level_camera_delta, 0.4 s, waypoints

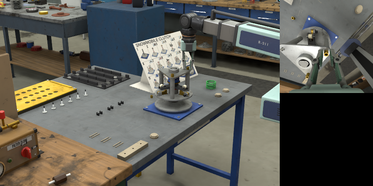R 226 581 1842, 0 100 0, 100 0 -6, 20. Base. Camera 795, -1 36 93, 100 2 0

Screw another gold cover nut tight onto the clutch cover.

R500500500500500500480 B500501500
